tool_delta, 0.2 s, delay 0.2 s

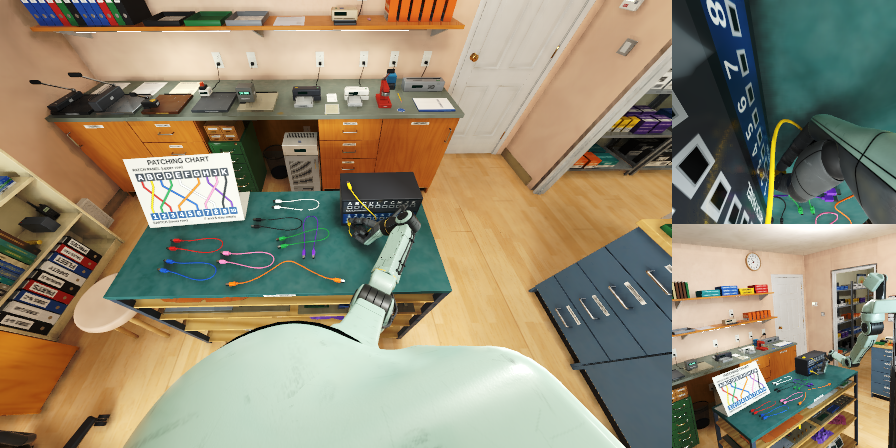R 69 763 601, -82 11 56, -3 97 -23, 0, tips 18 44 149, 22 68 151, 9 54 76, -13 52 68. Base. Head -31 52. Camera 1677, 0 79 62, 100 0 0

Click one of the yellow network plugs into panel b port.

R507497507499500502500t505536484i507463482m500500500r500500501 B500500500
